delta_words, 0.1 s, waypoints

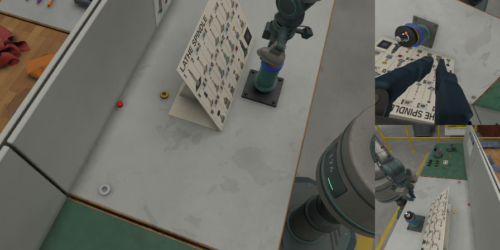R 253 818 651, -5 100 5, -32 3 -95, 11. Base. Camera 1116, 0 89 46, 100 -1 0

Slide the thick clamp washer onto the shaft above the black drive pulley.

R left 92 down 23 near 65 tipleft 1 B500500500
